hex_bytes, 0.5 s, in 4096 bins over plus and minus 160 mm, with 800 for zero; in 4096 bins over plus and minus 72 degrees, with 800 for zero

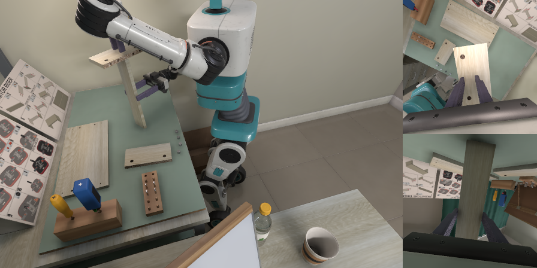R -332 576 874, -63 0 -78, 78 0 -63, 70. L -336 354 872, 0 100 0, -78 -1 62, 32. Base. Camera 1534, -3 69 72, 100 4 0

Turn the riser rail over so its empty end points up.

8008008008008008008887FA7F68A0800800800D48800800800
